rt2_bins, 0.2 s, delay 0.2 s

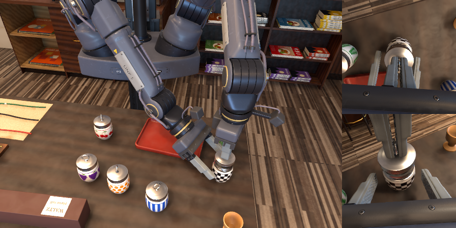R 583 218 823, 49 67 -56, 81 -59 0, 75. L 594 233 879, 0 0 -100, 86 -51 -1, 4. Camera 1036 54 1371, -77 6 -63, 6 100 3

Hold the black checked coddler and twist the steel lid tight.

0 129 129 127 128 128 128 174 128 128 128 128 128 128 255
